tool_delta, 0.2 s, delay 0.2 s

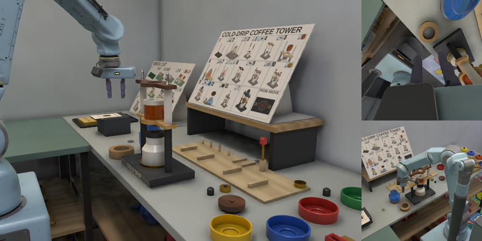R -223 139 1034, 0 100 8, 100 0 1, 31. Camera 1146, 0 21 98, 100 0 0

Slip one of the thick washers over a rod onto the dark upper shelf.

R572508573500496505500
